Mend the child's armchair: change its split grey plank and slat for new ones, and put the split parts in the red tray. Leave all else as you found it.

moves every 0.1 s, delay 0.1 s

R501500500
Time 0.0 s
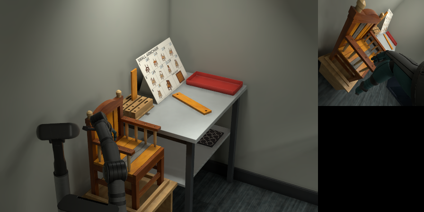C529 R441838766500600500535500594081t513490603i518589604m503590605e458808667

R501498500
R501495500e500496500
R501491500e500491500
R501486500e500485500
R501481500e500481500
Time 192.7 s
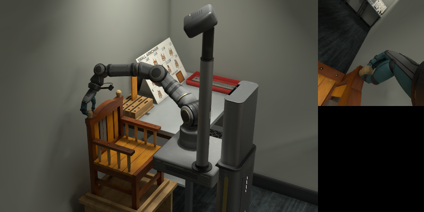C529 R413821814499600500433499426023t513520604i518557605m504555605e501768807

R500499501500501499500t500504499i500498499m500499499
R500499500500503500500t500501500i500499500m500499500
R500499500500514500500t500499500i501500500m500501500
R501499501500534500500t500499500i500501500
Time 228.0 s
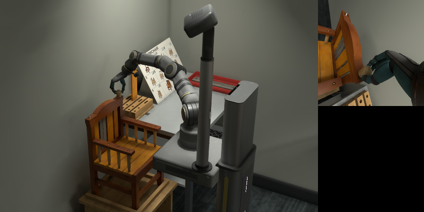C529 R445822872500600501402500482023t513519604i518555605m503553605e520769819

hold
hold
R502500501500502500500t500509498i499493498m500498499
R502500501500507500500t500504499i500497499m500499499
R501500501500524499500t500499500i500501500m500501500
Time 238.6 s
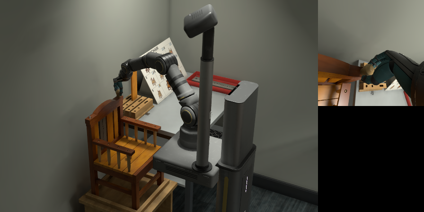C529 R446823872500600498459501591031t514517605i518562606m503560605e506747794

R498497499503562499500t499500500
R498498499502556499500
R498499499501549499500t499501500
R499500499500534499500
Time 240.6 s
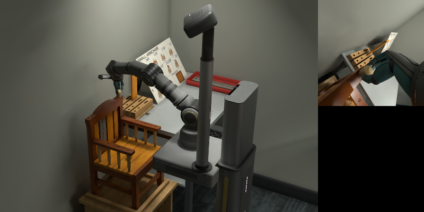C529 R446822872501600500512500599024t514519604i518557606m503556604e494755787

R501501500500438500500t499510498i499491498
R501501501499438500500t499510498i500490498m500498499
R500500501499438500500
R500500501499438500500m501497499e551527556
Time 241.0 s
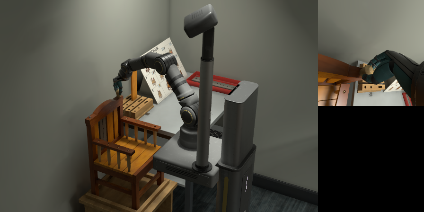C529 R446822872501600501441500581023t513521604i518558606m503556605e511747797

R500499502499438501500
R500498502498440502500
R500498502498443502500
R501499502499456501500
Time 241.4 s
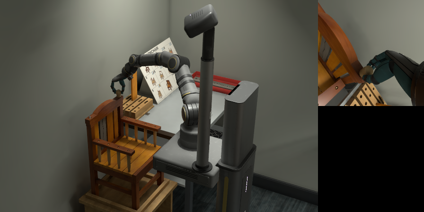C529 R445822872501600501402501518024t512520604i518556606m504556605e524758814

R501500501499475501500
hold
hold
hold
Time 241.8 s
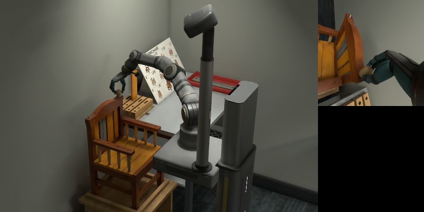C529 R445822872500600501402500479024t514519605i518556606m504555605e519771819

R501500501500502500500t499509498i499495498m500499499
R501500501500507500500t500502500i500498500m500499500
R501499501500523500500t500499500i500501500m500501500
R501499501500541500500t500498500i500501500m500501500
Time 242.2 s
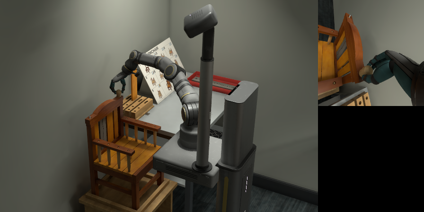C529 R445822872500600501402500482024t513519605i518557606m504555604e520770819

R501500500500556500500t500498500i500502500m500502500
R502501499500562500500t500498500i500502500m500503500
R501501499500564500500
R501500499501565500500t500499500
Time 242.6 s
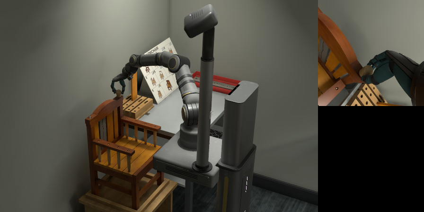C529 R446822872501600500408501539029t513517605i519559606m504557605e523754811

R501498500501565500500
R500496500502566500500
R500496501502566500500i500499499
R499496500503565499500
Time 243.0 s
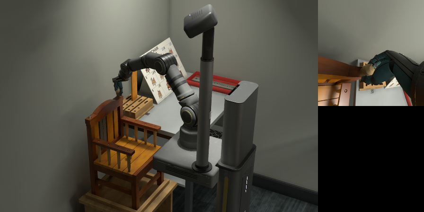C529 R446823872500600499463501593031t513516605i519560606m504559605e506748793

R498497499502561499500t500501500i500501500
R498498499502555499500i499502500m500501500
R498500498501547499500
R499501498500530499500t500501500
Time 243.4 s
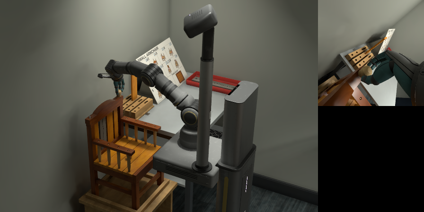C529 R446821872499600501537500593031t513516605i519560605m504559605e491761789

R500502498500514499500
hold
Rm500501501
Ri500499500
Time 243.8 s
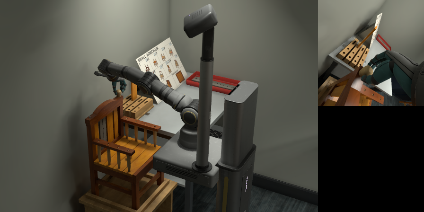C529 R446822872500600501560499580031t513517605i518561605m504560605e489771794

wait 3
R500499499
hold
hold
R500500500
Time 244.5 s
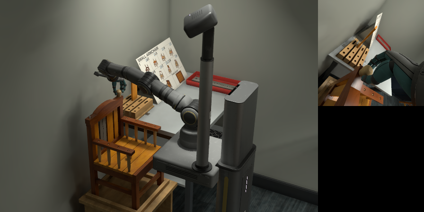C529 R446822872500600501560499580031t513517605i518560605m504561606e489771794

hold
Rt499501500m500499500
Rt499506500i500495500m500494500
R500499501500499500500
R500499501500497500500t500506500i500500501m500494500
R500500500500495500500t500502499i500499499m500499499
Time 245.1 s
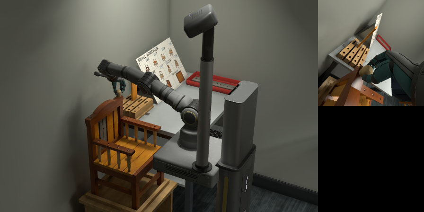C529 R446822872500600501560499580025t512520605i518559606m504557606e489771794

R500500500500493500500t501507498i500496499m500498499
R500500500500490500500t501511497i500492498m500497498
R500499501499477500500t501509498i500493499
R500499502499460500500
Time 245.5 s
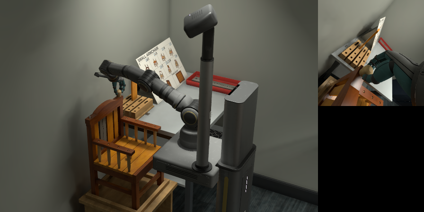C529 R446822872500600501552499586024t513521604i518558605m504556605e489768792

R501499501499446500500
R501500501500440500500
R500501500500438500500t500511497
R499501500500438500500t500512497i499493498m500497499
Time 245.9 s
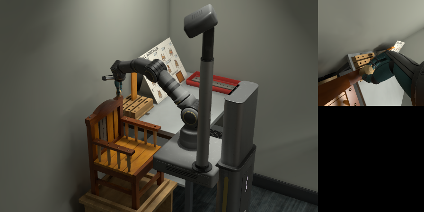C529 R446822872501600500490500600024t513521605i518558606m504556605e497753788

R499501500499438500500t500512497i499492498
R499501501499438500500m500496499
R499500501499438500500i500491498
R498499501499438501500
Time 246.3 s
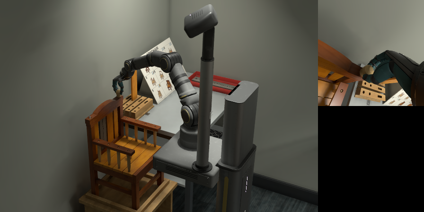C529 R446822872502600501424501565023t512522604i517558605m503556605e514747800

R498499501498439502500
R498498501498442502500
R499499501498451501500
R500500500498469501500
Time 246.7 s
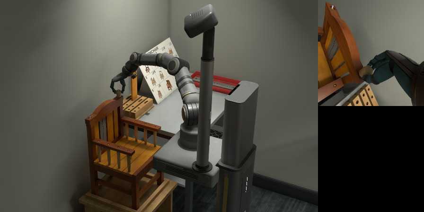C529 R445822872500600502400500498023t512520605i518556605m503555605e523761816

R500500500
R501500500499497500500
hold
hold
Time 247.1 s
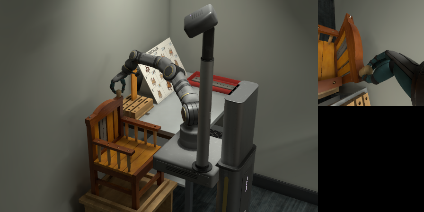C529 R445822872500600501402500479023t513520605i518557605m503554605e519771819

R500500500499503500500t500508498i500496499m500499500
R500499500500507500500t500501500i500499500m500499500
R500499500500525500500t500499500i500501500m500501500
R500499500500543500500t500498500i500501500m500502500
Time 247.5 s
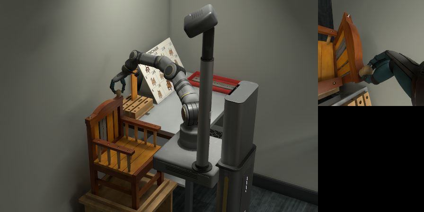C529 R445822872500600501401500484025t513519605i518557605m503555605e519770819

R501500499500558500500t500498500i500502500m500503500
R502501498500563500500i500503500m500503500
R502501499501565500500i500502500
R501500500501565501500t501500500m500503500
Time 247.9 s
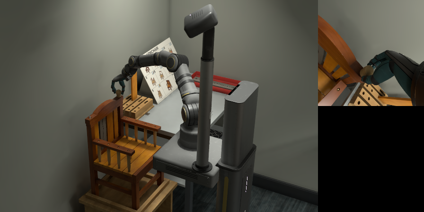C529 R445822872501600500413501550030t513517605i518560605m503558605e522753810

R500498501501565501500
R500496501501565501500t500501500
R500495501502566499500
R499496500502565499500
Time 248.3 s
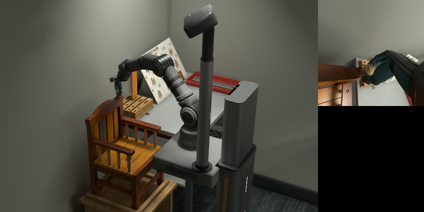C529 R446822872499600498475501597031t513517605i518560605m503560605e505748792

R498497499502561498500
R498499499502555499500
R498500499501546499500
R499501498501529499500
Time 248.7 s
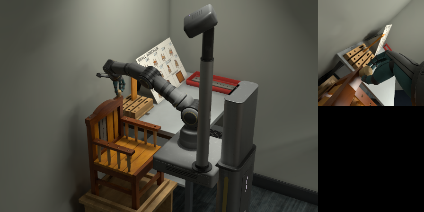C529 R446821872499600501545500589031t513517605i518560605m503560605e491762789

hold
hold
hold
hold
